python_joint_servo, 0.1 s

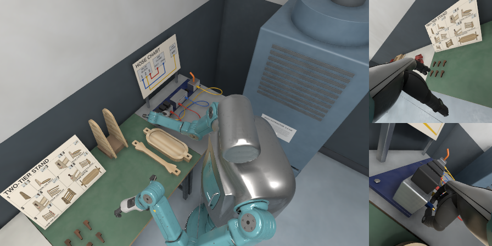R joints 14 19 28 72 -31 -97 100, 283 -607 33, -3 -9 -100, -69 -72 9, 7, tips 17 31 106, 18 62 108, 7 45 63. L joints 45 8 -41 113 11 -112 45, 469 62 286, 0 0 -100, -100 0 0, 96, tips 15 12 123, 21 -106 124, 4 -106 125. Torso joints 458. Base. Camera 294 417 1315, -9 -61 -79, -99 15 0
right.servo_j([0.238, 0.335, 0.486, 1.256, -0.536, -1.695, 1.742])
right.gripper.move(0.007)
right.move_thumb(0.017, 0.031, 0.106)
right.move_index(0.018, 0.062, 0.108)
right.move_middle(0.007, 0.045, 0.063)
left.servo_j([0.790, 0.139, -0.721, 1.966, 0.188, -1.949, 0.785])
left.gripper.move(0.096)
left.move_thumb(0.015, 0.012, 0.123)
left.move_index(0.021, -0.106, 0.124)
left.move_middle(0.004, -0.106, 0.125)
torso.move(0.458)
base.move(0.000, 0.000, 0.000)

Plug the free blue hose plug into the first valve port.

right.gripper.move(0.014)
right.move_thumb(0.017, 0.027, 0.106)
right.move_index(0.017, 0.067, 0.107)
right.move_middle(0.007, 0.044, 0.069)
